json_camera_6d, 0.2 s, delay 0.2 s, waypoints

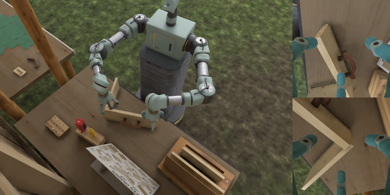R -245 53 1332, 1 51 86, -100 -1 2, 90, tips 0 -53 147, 46 26 146, -46 26 146. L 37 146 1277, -2 52 85, 0 85 -52, 89, tips 0 53 147, 45 -26 146, -45 -26 147. Base. Camera 2141, 2 -52 -86
{"right": {"position": [-0.245, 0.053, 1.332], "rotation": [-0.015, 0.858, -0.513, -1.000, -0.008, 0.016], "gripper": 0.090, "thumb": [0.000, -0.053, 0.147], "index": [0.046, 0.026, 0.146], "middle": [-0.046, 0.026, 0.146]}, "left": {"position": [0.037, 0.146, 1.277], "rotation": [1.000, 0.009, 0.020, 0.003, 0.853, -0.522], "gripper": 0.089, "thumb": [0.000, 0.053, 0.147], "index": [0.045, -0.026, 0.146], "middle": [-0.045, -0.026, 0.147]}, "base": [0.000, 0.000, 0.000]}

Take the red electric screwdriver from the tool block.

{"right": {"position": [-0.243, 0.052, 1.330], "rotation": [-0.015, 0.857, -0.515, -1.000, -0.009, 0.013], "gripper": 0.091, "thumb": [0.000, -0.053, 0.146], "index": [0.047, 0.026, 0.146], "middle": [-0.046, 0.026, 0.146]}, "left": {"position": [0.039, 0.143, 1.277], "rotation": [1.000, 0.010, 0.017, 0.001, 0.852, -0.524], "gripper": 0.089, "thumb": [0.000, 0.053, 0.147], "index": [0.045, -0.026, 0.147], "middle": [-0.045, -0.026, 0.147]}, "base": [0.039, -0.019, 0.103]}
